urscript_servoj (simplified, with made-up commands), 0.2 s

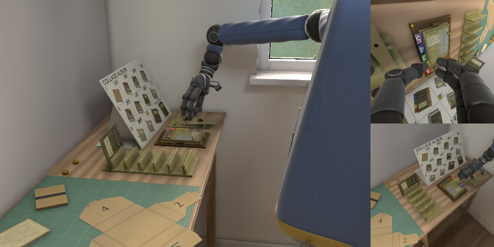R joints 82 65 -90 73 -72 38 7, 796 -543 80, 6 65 -76, -9 76 64, 16, tips 0 -20 176, 15 19 178, -15 18 178. Torso joints 672. Base. Camera -86 861 654, 51 -79 -35, -85 -53 -2
servoj([1.4296, 1.1377, -1.5668, 1.2657, -1.2513, 0.6594, 0.1209])
rq_move(229)
set_thumb([0.000, -0.020, 0.176])
set_index([0.015, 0.019, 0.178])
set_middle([-0.015, 0.018, 0.178])
set_torso([0.672])
set_base([0.000, 0.000, 0.0000])

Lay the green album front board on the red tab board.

servoj([1.4460, 1.1288, -1.5702, 1.2739, -1.2649, 0.6555, 0.0912])
rq_move(228)
set_index([0.015, 0.020, 0.178])
set_middle([-0.015, 0.019, 0.178])
set_base([0.000, 0.000, 0.0003])
